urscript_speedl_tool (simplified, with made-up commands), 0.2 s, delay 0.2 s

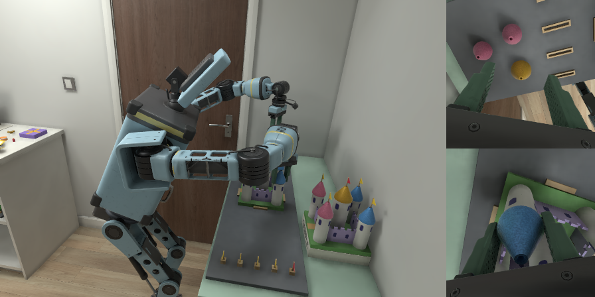R 266 563 998, -1 100 0, -92 -1 -38, 48. L 296 457 1353, 0 100 1, -61 0 -79, 58. Base. Camera 1570, 2 40 92, 100 -5 0

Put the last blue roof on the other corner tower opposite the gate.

right: speedl(in_tool([0.001, -0.003, 0.011, 0.00, 0.00, 0.00]), a=5)
right: rq_move(152)
left: speedl(in_tool([0.000, 0.000, 0.000, 0.00, 0.00, 0.00]), a=5)
left: rq_move(119)
set_base([0.000, 0.000, 0.00])
